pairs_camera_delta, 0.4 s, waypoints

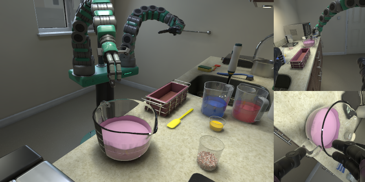R -83 -39 642, 19 94 -28, 28 -32 -90, 44, tips 0 -31 145, 12 30 147, -12 30 147. L 232 -421 1240, -47 39 -79, -87 -9 48, 126, tips 0 75 145, 12 -74 147, -12 -74 147. Camera 548, 5 -92 -40

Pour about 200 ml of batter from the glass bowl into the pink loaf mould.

R: position x=+2 y=+9 z=-5 rotation rx=+0.0 ry=+0.0 rz=+0.0 grip=+1 thumb thumb_x=+0 thumb_y=+0 thumb_z=+0 index index_x=+0 index_y=+0 index_z=+0 middle middle_x=+0 middle_y=+0 middle_z=+0
